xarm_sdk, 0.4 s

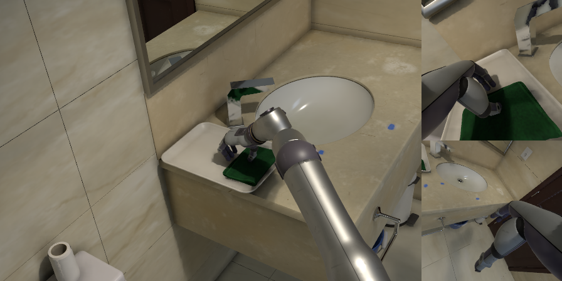R 507 -184 1066, 0 0 -100, 100 5 0, 106, tips 16 -12 136, 28 115 137, 6 116 138, -18 116 134. L 765 438 828, 24 1 -97, -51 -85 -13, 42, tips 17 -22 137, 25 -81 138, 6 -81 138, -15 -82 134. Camera -530 435 1814, 81 6 -58, 0 -99 -10
right.set_servo_cartesian([506.8, -184.3, 1066.3, 180.0, -0.2, 92.7])
right.set_gripper_position(850)
right.move_thumb(16.4, -12.2, 135.7)
right.move_index(28.4, 114.7, 137.3)
right.move_middle(5.5, 115.8, 137.9)
right.move_ring(-17.6, 115.8, 133.9)
left.set_servo_cartesian([765.3, 438.1, 828.5, -172.2, -11.5, -32.2])
left.set_gripper_position(336)
left.move_thumb(16.7, -22.4, 136.9)
left.move_index(25.1, -80.5, 138.1)
left.move_middle(5.5, -80.8, 137.6)
left.move_ring(-14.5, -81.6, 134.0)

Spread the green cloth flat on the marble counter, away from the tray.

left.set_servo_cartesian([765.3, 438.2, 823.7, -172.3, -11.5, -32.2])
left.set_gripper_position(335)
left.move_thumb(16.8, -22.1, 136.9)
left.move_index(25.1, -80.6, 137.3)
left.move_middle(5.5, -80.2, 138.0)
left.move_ring(-14.9, -81.6, 134.0)
